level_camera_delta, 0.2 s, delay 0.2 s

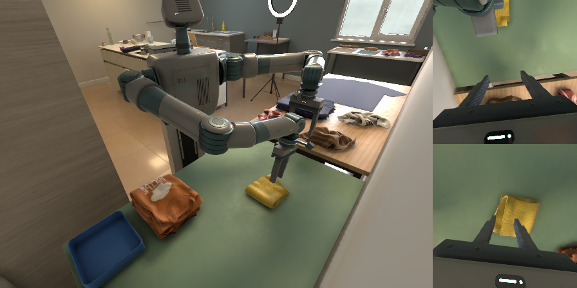R 244 638 642, -15 98 -13, -70 -20 -68, 52. L 374 496 803, 1 100 0, -72 0 70, 90. Base. Camera 699, -2 57 82, 100 4 0

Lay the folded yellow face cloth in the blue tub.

R499490488510470501500 L500500500 B500500500
